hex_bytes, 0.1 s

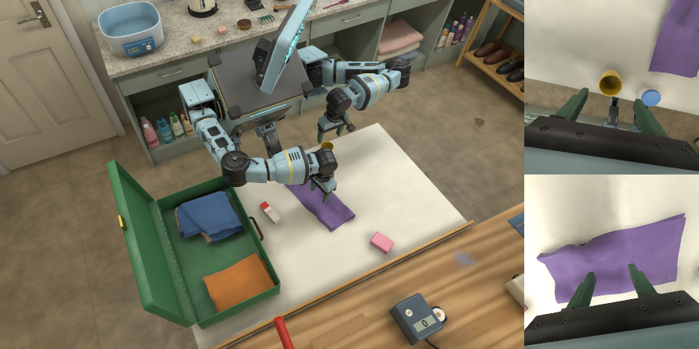R 190 1191 756, 0 100 0, -58 0 82, 59. L 243 1113 984, -4 100 6, -90 -1 -43, 80. Base. Camera 1240, -2 81 58, 100 3 0

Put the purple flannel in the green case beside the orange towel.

7FC800822800800800775800800800800800800459800800800
